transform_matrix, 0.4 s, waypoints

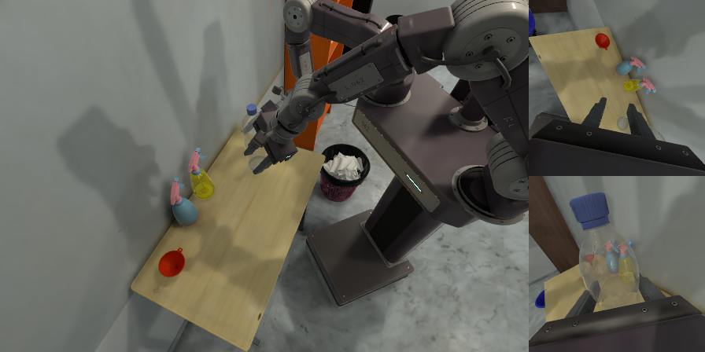R 430 -354 222, 89 19 -41, 20 -98 0, 73. L 486 -129 383, 39 -29 -87, 9 -93 35, 45. Camera 591 297 943, -17 -54 -82, -93 36 -5
right matrix: 0.397 0.204 0.895 0.430 0.083 -0.979 0.186 -0.354 0.914 0.000 -0.405 0.222; gripper: 0.073
left matrix: 0.915 0.092 0.392 0.486 0.218 -0.932 -0.289 -0.129 0.339 0.350 -0.873 0.383; gripper: 0.045

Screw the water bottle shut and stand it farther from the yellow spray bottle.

right matrix: 0.406 -0.049 0.913 0.441 -0.018 -0.999 -0.046 -0.462 0.914 0.002 -0.406 0.221; gripper: 0.070
left matrix: 0.885 0.125 0.448 0.502 0.281 -0.911 -0.302 -0.116 0.370 0.394 -0.841 0.383
